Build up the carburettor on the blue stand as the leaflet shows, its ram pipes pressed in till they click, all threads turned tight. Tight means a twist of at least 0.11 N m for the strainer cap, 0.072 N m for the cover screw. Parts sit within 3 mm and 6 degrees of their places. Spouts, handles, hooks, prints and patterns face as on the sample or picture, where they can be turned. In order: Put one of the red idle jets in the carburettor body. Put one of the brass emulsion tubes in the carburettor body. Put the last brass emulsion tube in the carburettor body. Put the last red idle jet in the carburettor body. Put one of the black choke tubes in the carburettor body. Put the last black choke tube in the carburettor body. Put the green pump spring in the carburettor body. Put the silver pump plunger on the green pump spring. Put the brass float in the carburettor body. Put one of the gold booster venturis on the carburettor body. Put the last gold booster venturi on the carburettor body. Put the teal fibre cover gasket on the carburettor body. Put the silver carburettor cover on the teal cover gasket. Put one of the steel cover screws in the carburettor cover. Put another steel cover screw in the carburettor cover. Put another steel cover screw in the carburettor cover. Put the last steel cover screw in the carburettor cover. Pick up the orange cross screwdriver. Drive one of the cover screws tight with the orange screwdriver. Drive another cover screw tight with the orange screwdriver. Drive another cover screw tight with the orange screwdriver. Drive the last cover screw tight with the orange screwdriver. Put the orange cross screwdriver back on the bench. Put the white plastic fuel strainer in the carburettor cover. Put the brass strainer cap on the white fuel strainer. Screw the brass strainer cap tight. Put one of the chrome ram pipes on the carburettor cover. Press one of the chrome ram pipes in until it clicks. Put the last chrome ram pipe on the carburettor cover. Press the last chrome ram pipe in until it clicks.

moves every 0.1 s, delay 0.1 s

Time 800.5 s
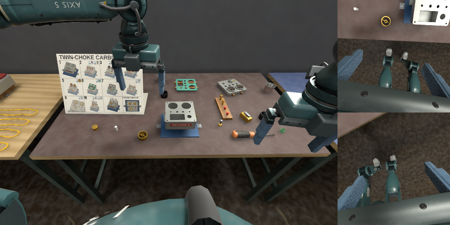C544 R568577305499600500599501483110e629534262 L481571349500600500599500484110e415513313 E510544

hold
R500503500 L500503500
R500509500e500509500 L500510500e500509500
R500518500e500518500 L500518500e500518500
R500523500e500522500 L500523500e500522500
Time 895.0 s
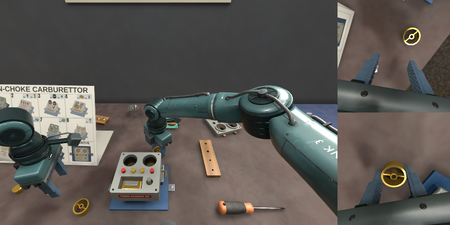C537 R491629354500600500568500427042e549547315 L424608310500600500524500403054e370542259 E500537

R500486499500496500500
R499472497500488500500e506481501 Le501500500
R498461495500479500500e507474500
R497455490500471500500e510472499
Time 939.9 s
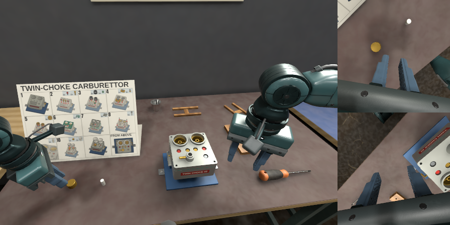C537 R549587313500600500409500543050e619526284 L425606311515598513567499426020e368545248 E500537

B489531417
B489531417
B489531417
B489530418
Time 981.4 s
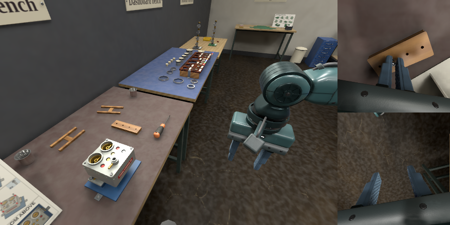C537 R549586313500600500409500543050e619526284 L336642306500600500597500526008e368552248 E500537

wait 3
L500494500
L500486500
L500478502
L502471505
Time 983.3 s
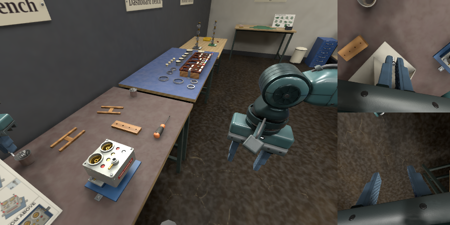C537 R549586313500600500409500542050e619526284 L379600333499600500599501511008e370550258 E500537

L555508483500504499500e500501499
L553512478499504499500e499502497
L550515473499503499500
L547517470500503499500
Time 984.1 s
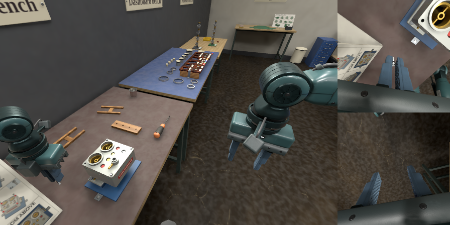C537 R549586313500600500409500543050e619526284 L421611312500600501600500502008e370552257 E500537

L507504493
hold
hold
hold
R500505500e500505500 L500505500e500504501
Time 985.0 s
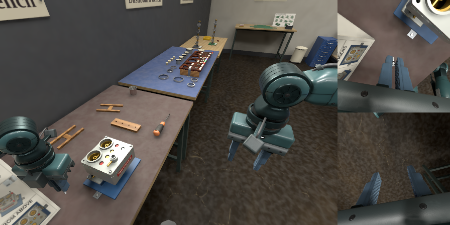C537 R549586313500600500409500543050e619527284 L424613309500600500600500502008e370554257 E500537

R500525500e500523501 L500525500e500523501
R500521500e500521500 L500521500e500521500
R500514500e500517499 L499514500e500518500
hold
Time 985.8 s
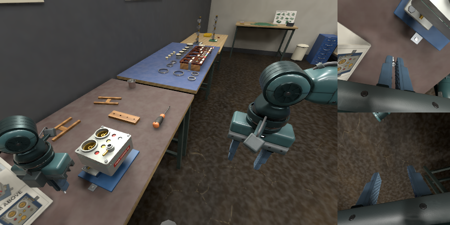C537 R549586313500600500409500543050e619525284 L424613309500600500600500502008e370552257 E500537

hold
B501498504
B503495510
B506491517
B508487523
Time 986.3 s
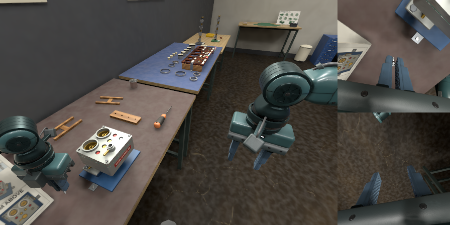C537 R549586313500600500409500543050e619525284 L424613309500600500600500502008e370552257 E500537

B511484529
B513482535
B515479541
B516476546
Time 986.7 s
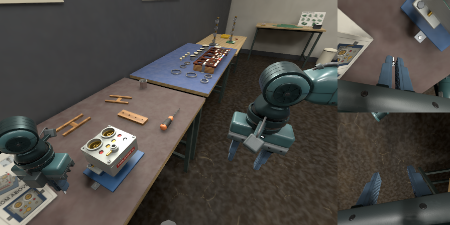C537 R549586313500600500409500542050e619525284 L424613309500600500600500502008e370552257 E500537

B518473552
B520471556
B522470559
B523468563
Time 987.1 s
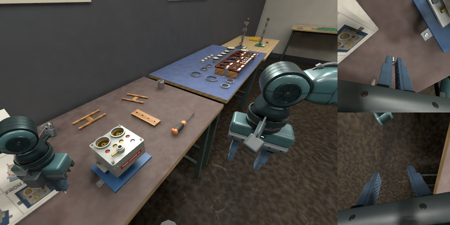C537 R549586313500600500409500543050e619525284 L424613309500600500600500502008e370552257 E500537

B524466566
B525465568
B525465569
B526464570
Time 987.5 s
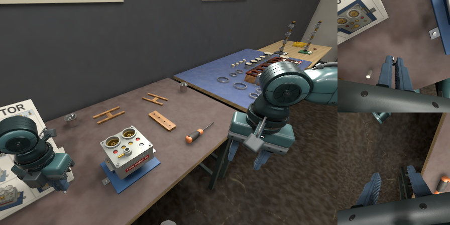C537 R549586313500600500409500543050e619525284 L424613309500600500600500502008e370552257 E500537

B526464571
B526464571
B526464570
B525465568
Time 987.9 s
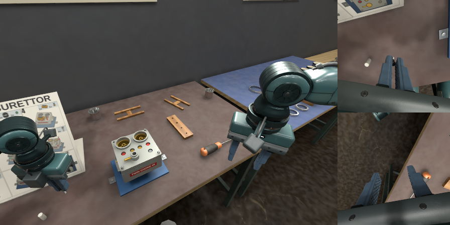C537 R549586313500600500409500543050e619525284 L424613309500600500600500502008e370552257 E500537

B524466567
B523467564
B523468562
B521471557
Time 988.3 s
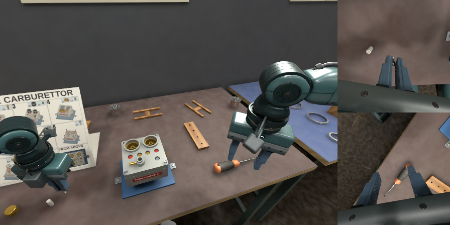C537 R549586313500600500409500542050e619525284 L424613309500600500600500502008e370552257 E500537

B519473552
B517475548
B515477544
B513481538
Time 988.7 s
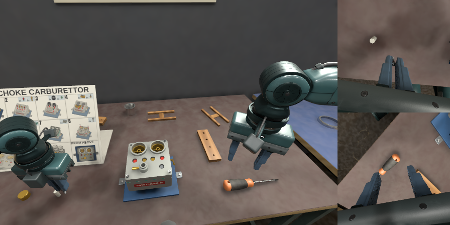C537 R549586313500600500409500542050e619525284 L424613309500600500600500502008e370552257 E500537

B511484531
B509487525
B507489520
B504493513
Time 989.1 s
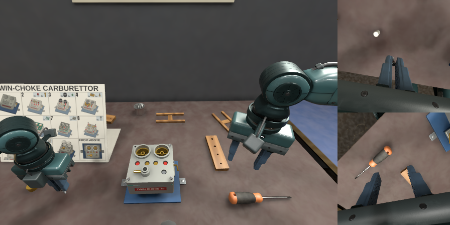C537 R549586313500600500409500542050e619525284 L424613309500600500600500502008e370552257 E500537

B502496507
hold
hold
L501499501
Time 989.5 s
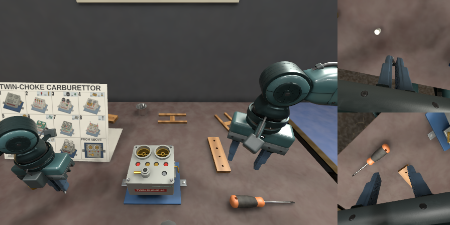C537 R549586313500600500409500542050e619525284 L424613309500600500600500502008e370552257 E500537

L505496503500498500500
L512492507500496500500
L522484513500492500500
L531477518500486500500
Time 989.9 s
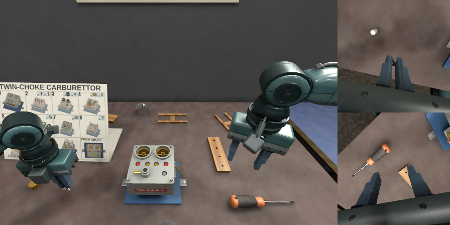C537 R549586313500600500409500543050e619525284 L430609313500600500600500509008e373554264 E500537

L536471521500482500500
L538468523500479500500
L538468523500478500500
L539470524500477500500e530488542
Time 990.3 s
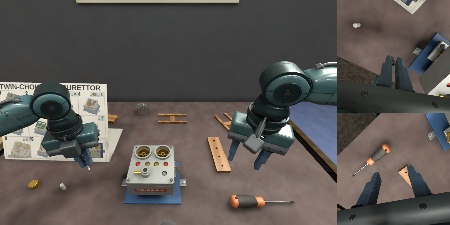C537 R549586313500600500409500543050e619525284 L446595322500600500592500539008e384556283 E500537

L541474525500477500500e533480540
L542479526500478500500e536475537
L541490525500480499500e535483530
L538501523501483499500
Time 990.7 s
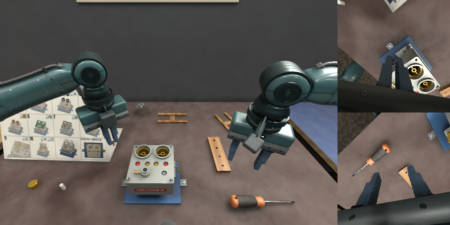C537 R549585313500600500409500543050e619525284 L464586334500600499574501567008e399547300 E500537

L528513517501488499500
L517519510500492500500
L507516504500496500500
L502511501
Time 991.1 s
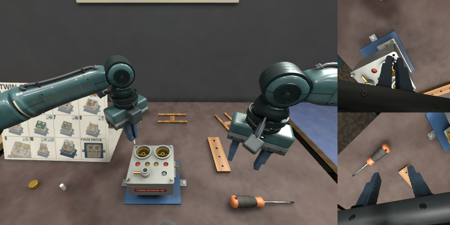C537 R549586313500600500409500542050e619525284 L473593339500600500564501577008e408549305 E500537

L500506500
hold
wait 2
L499501500
L499502499
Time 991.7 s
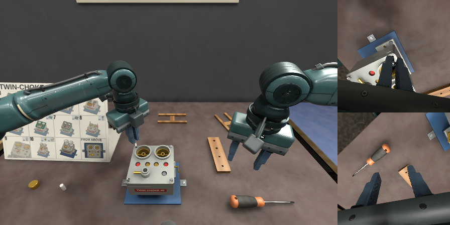C537 R549586313500600500409500543050e619525284 L473594339500600500564500577008e407550305 E500537

L499504499
L500505500
L500505500
L500506500
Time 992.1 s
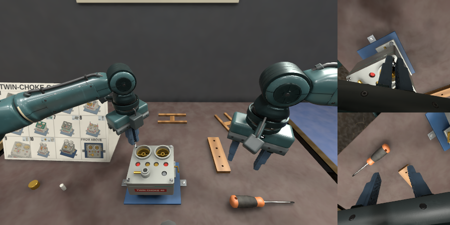C537 R549586313500600500409500543050e619525284 L473596339500600500564500577008e407551304 E500537

L500508500
L500500500
hold
hold
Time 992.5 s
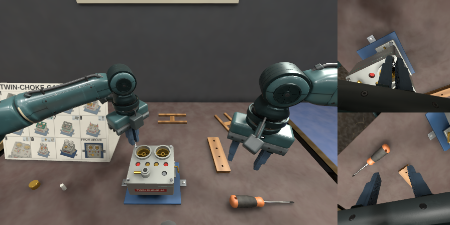C537 R549586313500600500409500543050e619525284 L473596339500600500564500577008e407551304 E500537

hold
hold
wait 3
L501501500
hold
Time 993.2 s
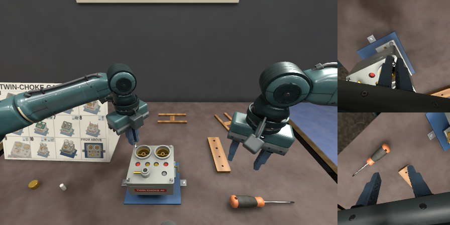C537 R549586313500600500409500543050e619525284 L473596339500600500564500576008e407551304 E500537

L501501499
hold
hold
L500501500
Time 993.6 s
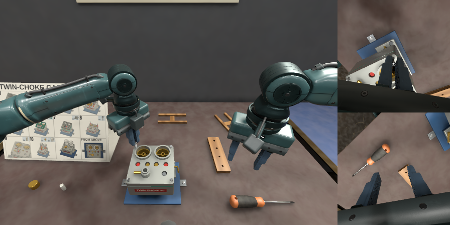C537 R549586313500600500409500543050e619525284 L473596339500600500564500576008e407551304 E500537

L500503500
L500504500
L500505500
L500505500
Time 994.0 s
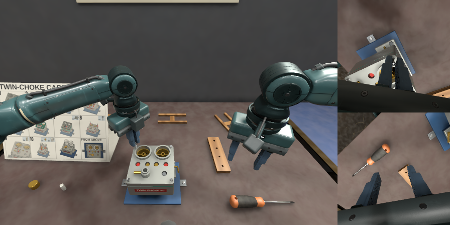C537 R549586313500600500409500543050e619525284 L473598339500600500564500576008e407552304 E500537

L500505500
L500505500
L499505500
L500505500
